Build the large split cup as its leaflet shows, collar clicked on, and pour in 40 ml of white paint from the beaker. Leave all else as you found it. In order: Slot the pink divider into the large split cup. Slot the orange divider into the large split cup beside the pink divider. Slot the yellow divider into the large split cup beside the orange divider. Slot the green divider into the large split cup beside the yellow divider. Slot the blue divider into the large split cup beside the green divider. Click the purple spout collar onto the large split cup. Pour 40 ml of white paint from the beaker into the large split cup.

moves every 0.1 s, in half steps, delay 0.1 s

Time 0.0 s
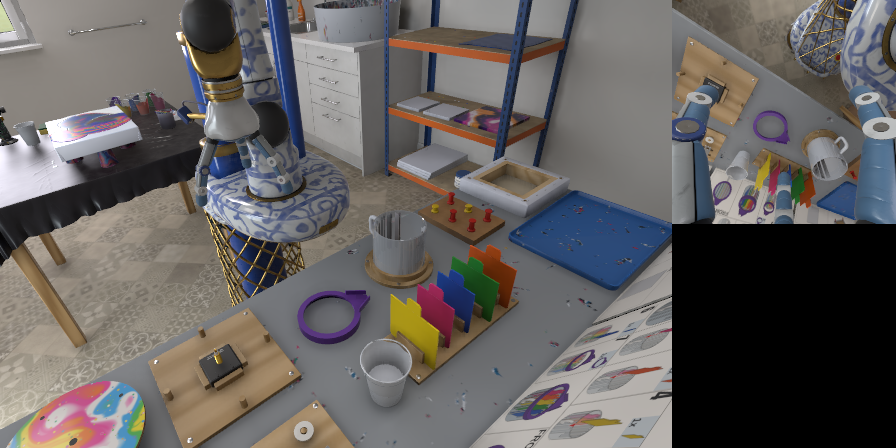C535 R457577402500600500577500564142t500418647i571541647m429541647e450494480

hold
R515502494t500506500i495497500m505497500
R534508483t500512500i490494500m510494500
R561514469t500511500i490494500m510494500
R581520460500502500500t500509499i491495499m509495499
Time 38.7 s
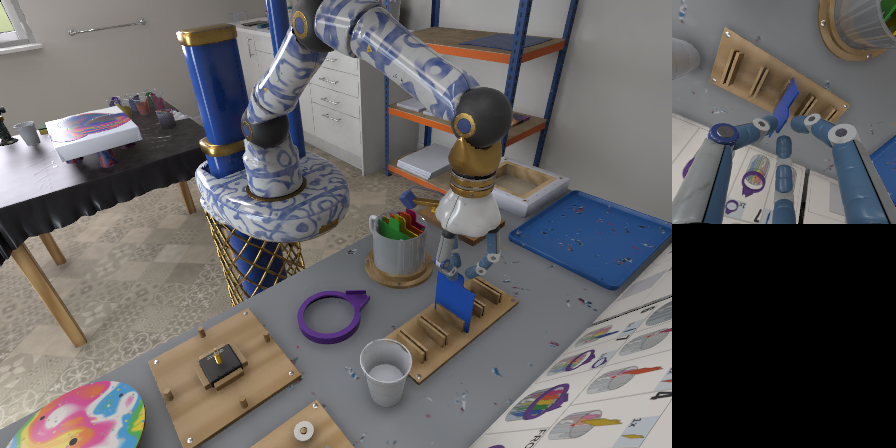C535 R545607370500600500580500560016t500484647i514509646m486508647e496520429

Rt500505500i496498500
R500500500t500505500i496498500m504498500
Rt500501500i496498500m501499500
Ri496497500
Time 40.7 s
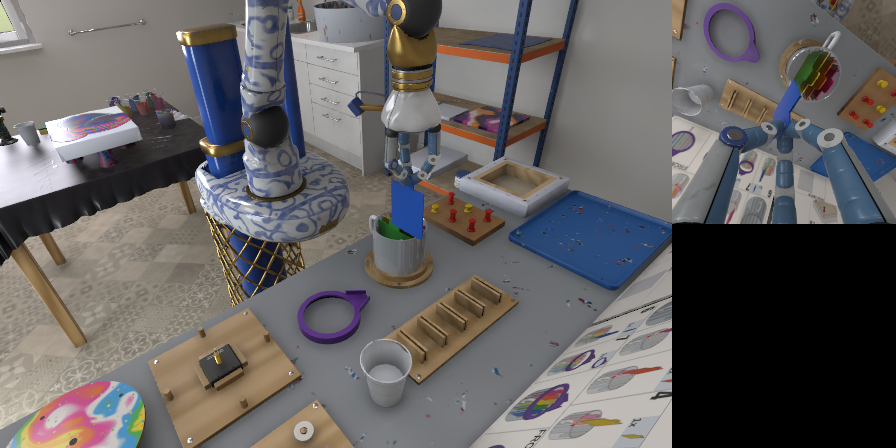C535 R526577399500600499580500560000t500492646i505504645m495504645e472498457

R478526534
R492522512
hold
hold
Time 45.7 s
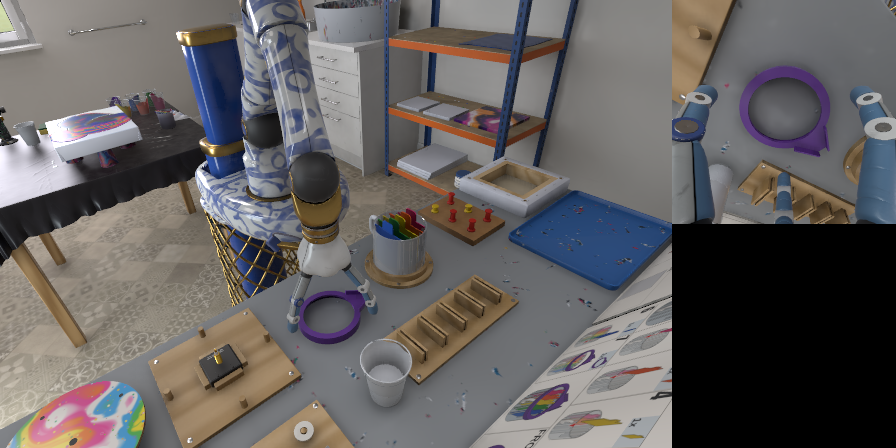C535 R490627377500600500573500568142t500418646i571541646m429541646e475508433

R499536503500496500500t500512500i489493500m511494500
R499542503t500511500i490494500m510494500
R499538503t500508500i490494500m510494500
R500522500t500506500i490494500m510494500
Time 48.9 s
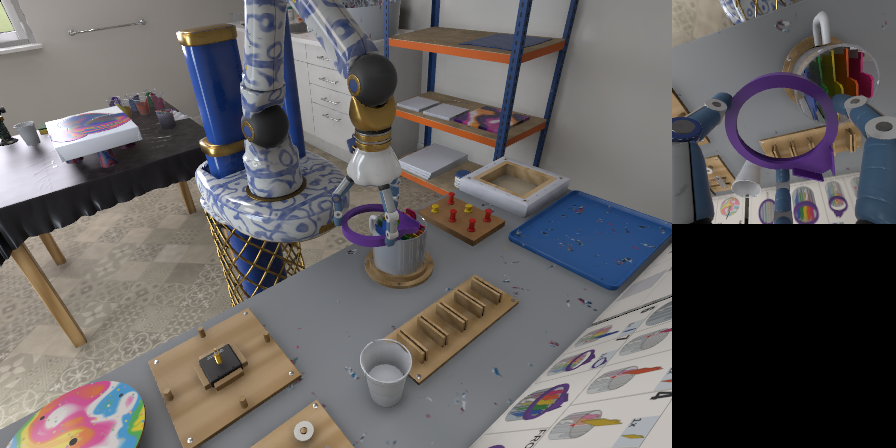C535 R514600400500600500598500482112t500433648i555530647m445530647e473498457

R538498536500538500500
R536500537502536499500
R535502535502536499500
R530508528500530500500
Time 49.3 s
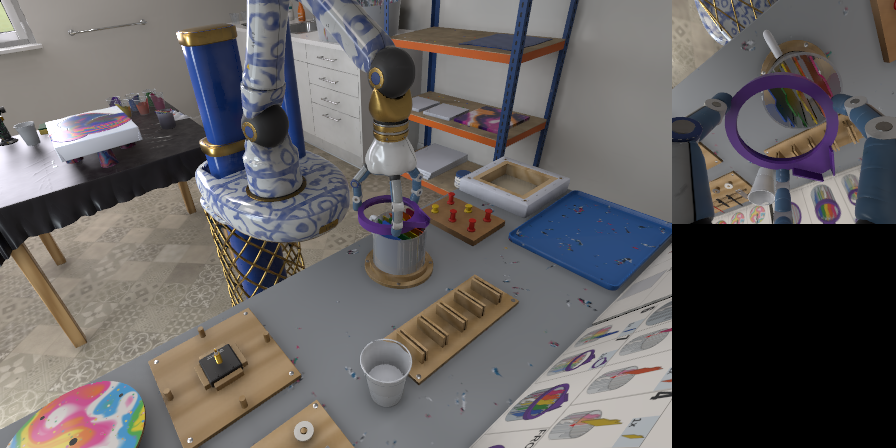C535 R522600408500600500589500455112t500433648i555530647m445530647e474498460

R521516519500520500500
R511514510502510499500
R503504503501504497500
hold
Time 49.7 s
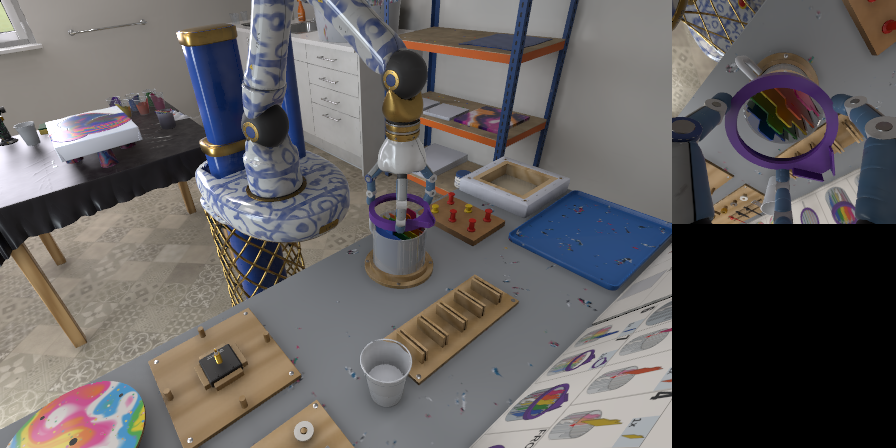C535 R527603413500600500581500441112t500433648i555530647m445530647e477498460

hold
R501514497504498505500
R503528497508498508500
R505530496508500508500
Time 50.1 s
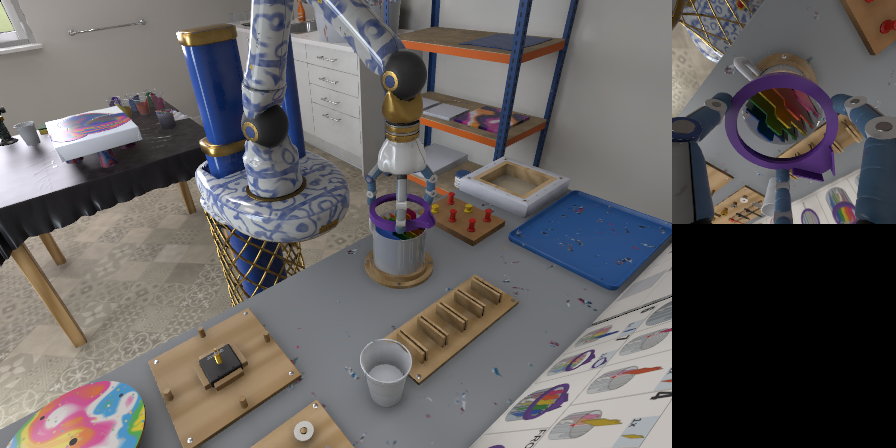C535 R527604412499600501581501441112t500433648i555530647m445530647e478499459

R502522499506500504500
R498514501
R497508503
R497506503497500497500
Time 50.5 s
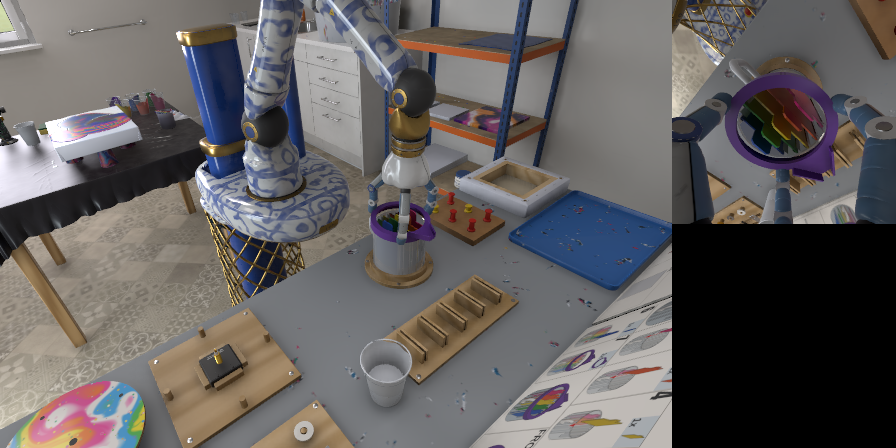C535 R527609412496600506581507441112t500433648i555530647m445530647e483501456

R497506503493500494500
R496508502491500495500t500530500m542476493
R498508501493500494500
R500512500
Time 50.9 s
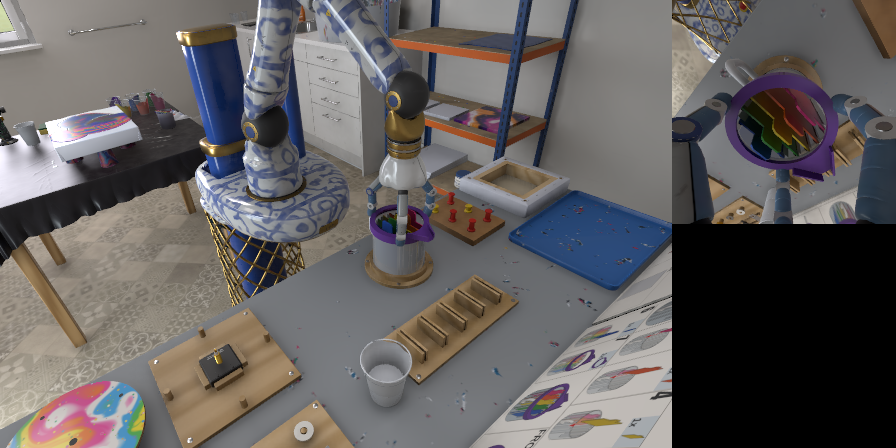C535 R527611413499600502581502441112t500433648i555530647m445530647e481500457

R500514500497500499500
R500516500
R500520500
hold
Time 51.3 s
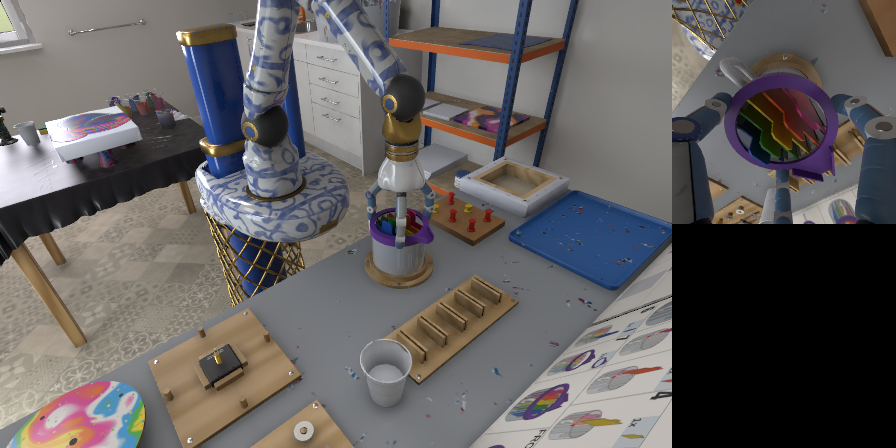C535 R527612413500600499581499441112t500433648i554530647m445530647e481500457

Rm543478493
R499510498
R499502498
R500496500500500500500
R500490500
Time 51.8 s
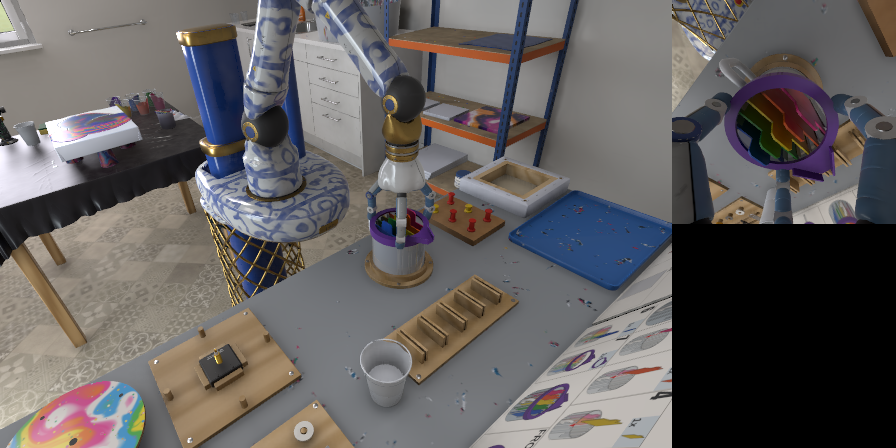C535 R527612413500600500581500441112t500433648i555530647m445530647e481500457

hold
hold
hold
R500500500
R500502500
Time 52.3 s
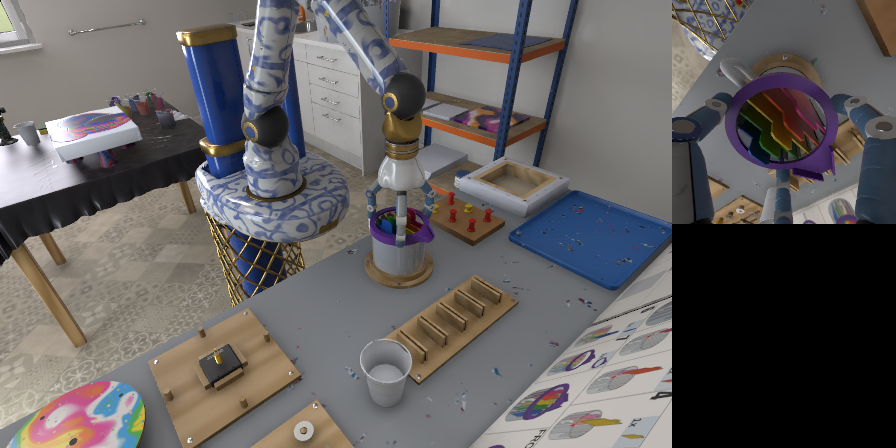C535 R527611413500600500581500441112t500433648i555530647m445530647e480500458

R500502500
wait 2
Rt500523502i468483497m533482497
Rt500508501i489494501m511494501
Rt500499500i501500500m499500500
Rt500499500i501501500m499501500
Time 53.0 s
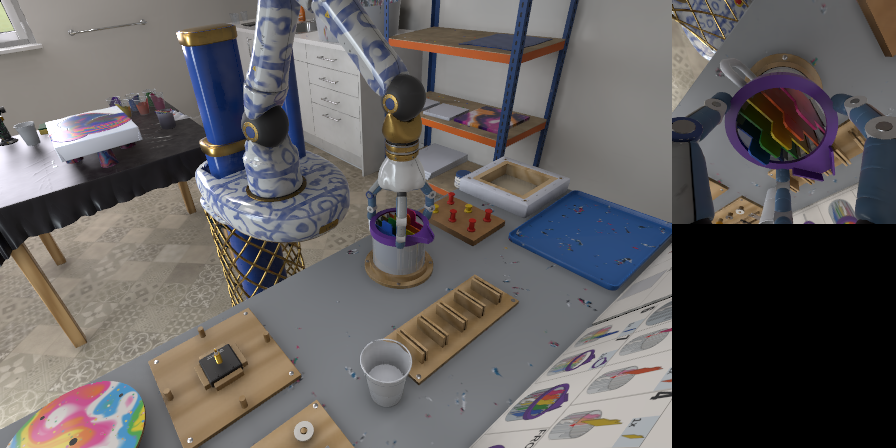C535 R527612413500600500581500441114t500432648i555530647m444530647e481500457

Rt500498500i501501500m499501500
Rt500498500i501501500m499501500
Rt500496499i505503500m496503500
Ri506504500m494504500
Rt500499499m496504500
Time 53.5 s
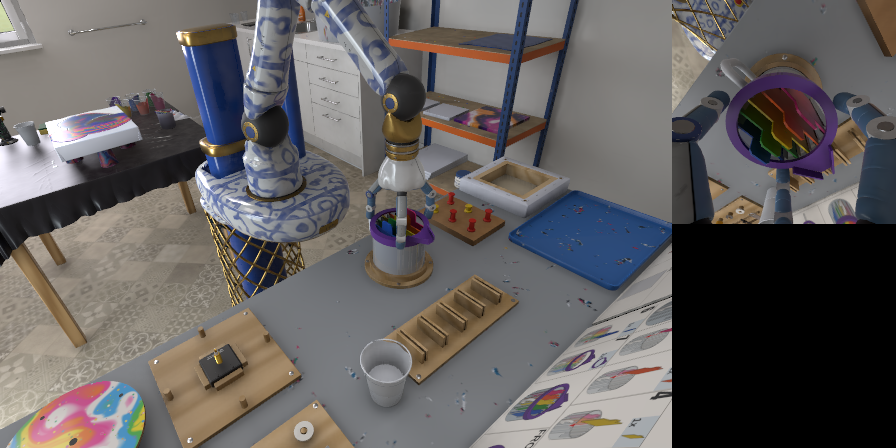C535 R527612413500600500581500441121t500428648i558532647m441532647e481500457

Ri502502500
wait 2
Ri500501500
R500496500
R500488500
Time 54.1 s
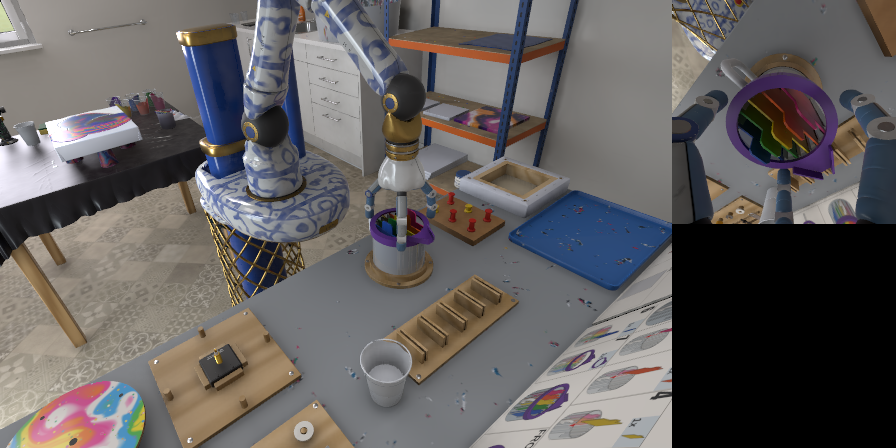C535 R527612413500600500581500441129t500428647i563536647m437536647e481500457

R500470500
R498452496500498500500
R495438485500490500500
R493436470500480500500
